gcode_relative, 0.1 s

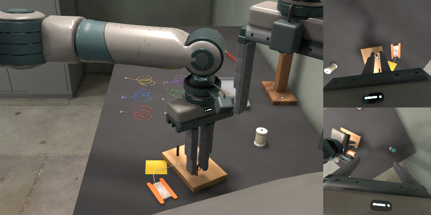R 683 -235 249, 0 0 -100, 0 -100 0, 128. L 711 -65 49, 1 0 -100, -96 29 -1, 19. Camera 240 -421 531, 62 61 -50, 70 -71 0

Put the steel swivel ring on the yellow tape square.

T2 G91 G1 X-2.1 Y4.9 Z10.9 A-0.3 B0.4 C4.1 S15.5
